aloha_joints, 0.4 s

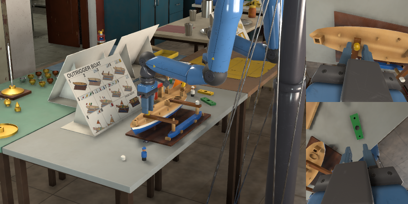R joints 8 -17 121 -3 -100 32, 341 -261 150, 7 -5 -100, -64 -77 0, 32. L joints -4 1 96 0 -97 3, 446 189 107, 0 0 -100, -2 -100 0, 30. Torso joints 824. Base. Camera -597 1958 901, 47 -81 -35, -87 -50 0
[-0.071, 0.025, 1.676, 0.002, -1.695, 0.055, 0.32, 0.135, -0.293, 2.111, -0.046, -1.743, 0.551, 0.34, 0.824, 0.000, 0.000, 0.000]

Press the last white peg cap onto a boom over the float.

[0.108, -0.002, 1.782, 0.003, -1.777, -0.123, 0.38, 0.134, -0.292, 2.111, -0.046, -1.743, 0.552, 0.34, 0.824, 0.000, 0.000, 0.000]
